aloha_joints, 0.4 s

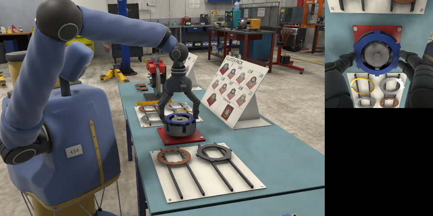R joints 144 -4 -93 102 -67 51 -27, 437 289 927, -1 -1 -100, -61 -79 1, 115, tips 0 -74 176, 15 63 178, -15 63 178. Torso joints 275. Base. Camera 1155 -536 1340, -66 68 -32, 72 69 -3
[2.518, -0.070, -1.627, 1.780, -1.163, 0.891, -0.474, 0.75, 0.000, -0.074, 0.176, 0.015, 0.063, 0.178, -0.015, 0.063, 0.178, 0.275, 0.000, 0.000, 0.000]

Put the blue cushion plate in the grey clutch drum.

[2.517, -0.071, -1.628, 1.779, -1.164, 0.892, -0.475, 0.83, 0.000, -0.081, 0.176, 0.015, 0.073, 0.178, -0.015, 0.072, 0.178, 0.274, 0.000, 0.000, 0.000]
